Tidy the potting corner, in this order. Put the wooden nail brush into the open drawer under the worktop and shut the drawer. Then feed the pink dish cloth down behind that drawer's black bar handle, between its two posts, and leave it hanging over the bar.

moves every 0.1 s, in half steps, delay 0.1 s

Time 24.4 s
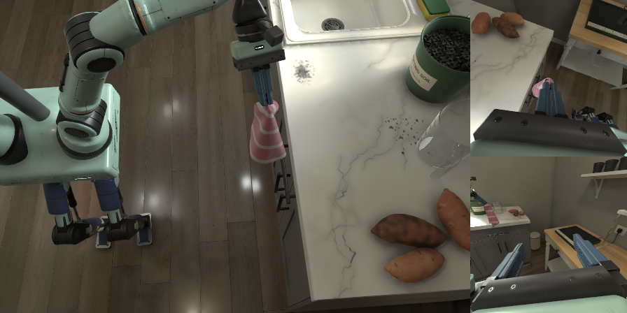C565 R337644290590515460464475410094e273630388 L516658352518578440403502474002e436627366

hold
hold
hold
hold
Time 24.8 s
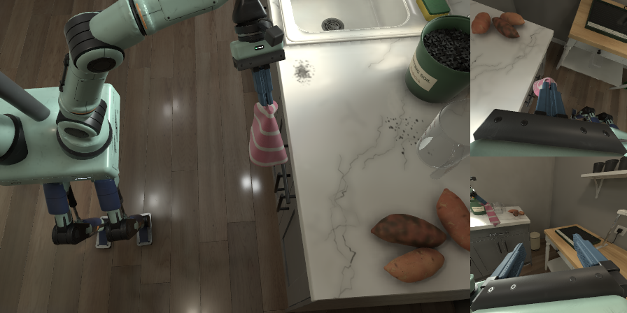C565 R337644290590515460464475410094e273630388 L516658352518578440403502474002e436627366

hold
hold
hold
hold
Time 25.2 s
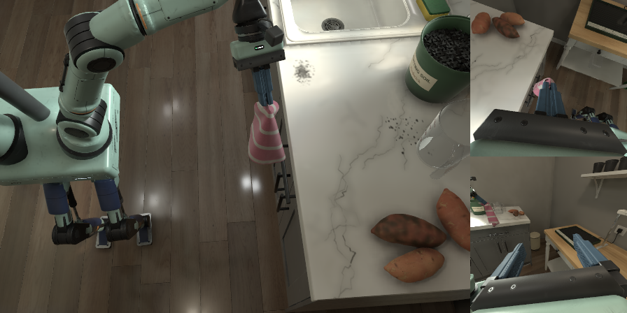C565 R337644290590515460464475410094e273630388 L516658352518578440403502474002e436627366

hold
hold
hold
hold
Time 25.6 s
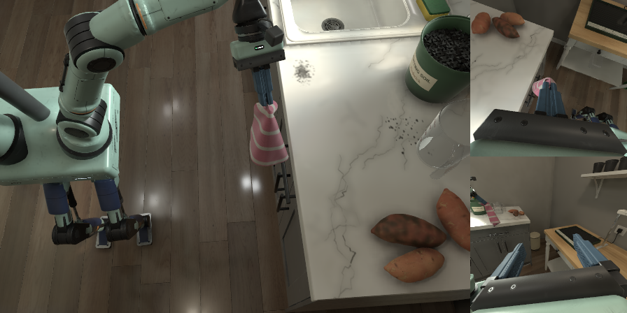C565 R337644290590515460464475410094e273630388 L516658352518578440403502474002e436627366

hold
hold
hold
hold
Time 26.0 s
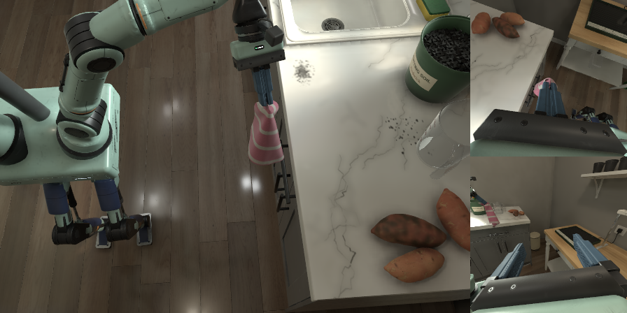C565 R337644290590515460464475410094e273630388 L516658352518578440403502474002e436627366

hold
hold
hold
hold
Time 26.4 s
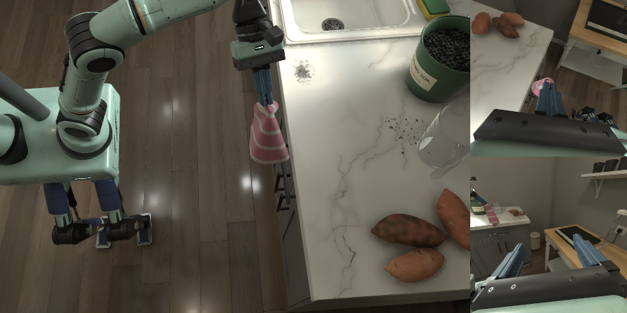C565 R337644290590515460464475410094e273630388 L516658352518578440403502474002e436627366

hold
hold
hold
hold
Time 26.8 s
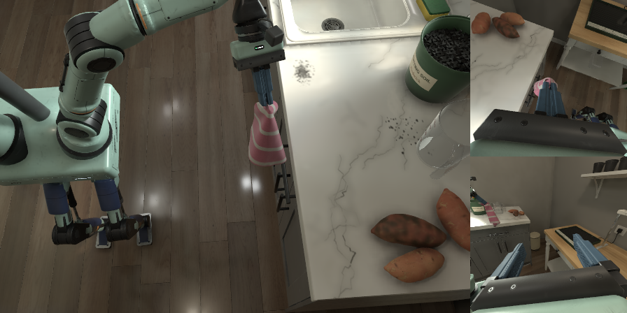C565 R337644290590515460464475410094e273630388 L516658352518578440403502474002e436627366

hold
hold
hold
hold
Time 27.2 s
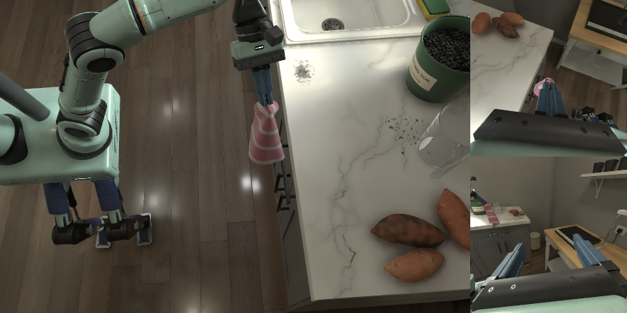C565 R337644290590515460464475410094e273630388 L516658352518578440403502474002e436627366

hold
hold
hold
hold
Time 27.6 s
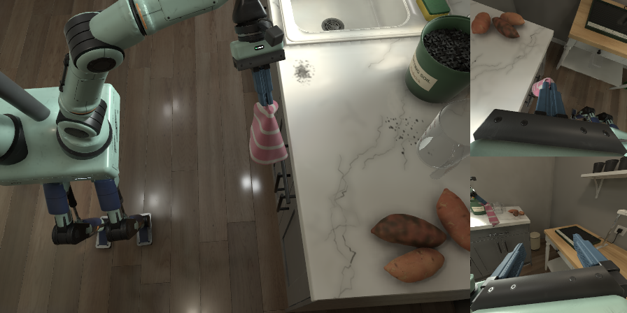C565 R337644290590515460464475410094e273630388 L516658352518578440403502474002e436627366

hold
hold
hold
hold
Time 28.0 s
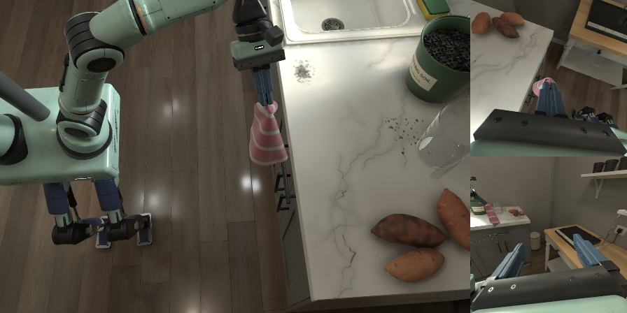C565 R337644290590515460464475410094e273630388 L516658352518578440403502474002e436627366

hold
hold
hold
hold
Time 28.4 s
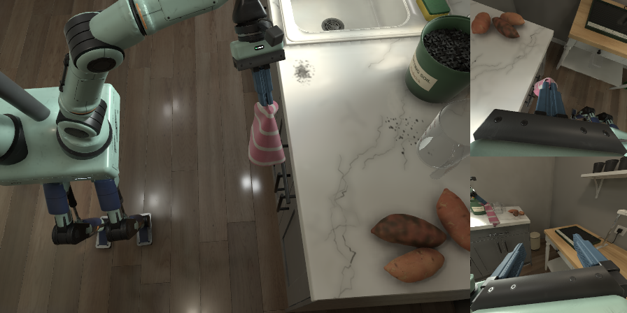C565 R337644290590515460464475410094e273630388 L516658352518578440403502474002e436627366

hold
hold
hold
hold
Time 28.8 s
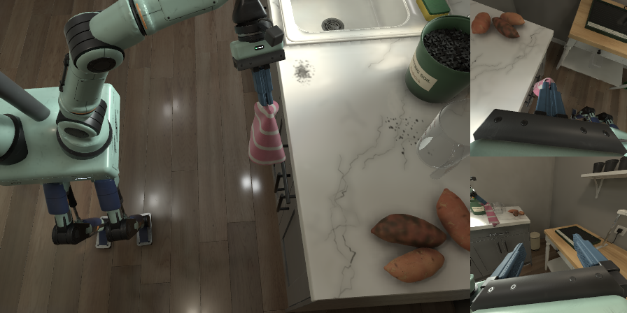C565 R337644290590515460464475410094e273630388 L516658352518578440403502474002e436627366

hold
hold
hold
hold
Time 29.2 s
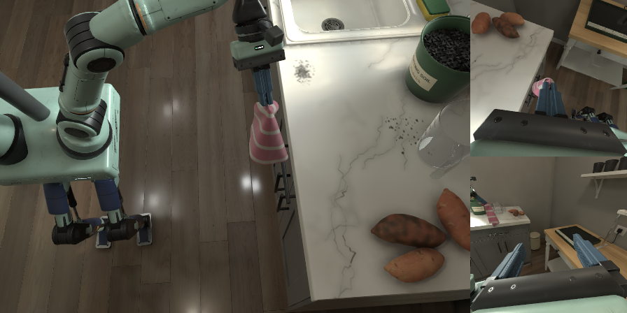C565 R337644290590515460464475410094e273630388 L516658352518578440403502474002e436627366

hold
hold
hold
hold
